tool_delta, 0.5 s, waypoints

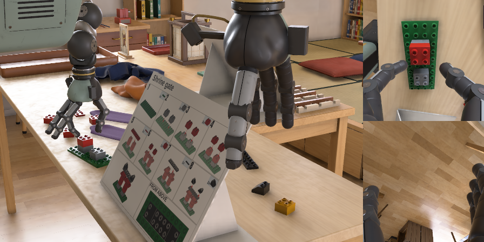R 87 221 602, 1 100 0, 42 -1 91, 126, tips 0 -75 145, 23 74 147, 0 74 147, -23 74 147. L -262 485 1355, -1 100 1, 82 0 57, 45, tips 0 32 145, 23 -101 130, 0 -30 146, -23 -102 130. Base. Camera 1336, 0 32 95, 100 1 0

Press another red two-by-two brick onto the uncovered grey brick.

R499500501500500500500 L370639493499498565499t500501500i500499499m500500500r500500500 B500500500
